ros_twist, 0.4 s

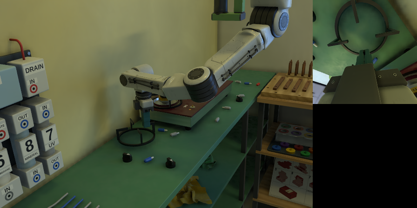R 775 188 69, 0 0 -100, 77 -64 0, 5. Base. Camera 54 1236 658, 50 -79 -37, -86 -52 -6

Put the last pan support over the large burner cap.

twist: {linear: {x: -0.001, y: -0.054, z: 0.239}, angular: {x: 0.00, y: 0.00, z: 0.00}}
gripper: {position: 0.000}
cmd_vel: {linear: {x: 0.000, y: 0.000}, angular: {z: 0.000}}
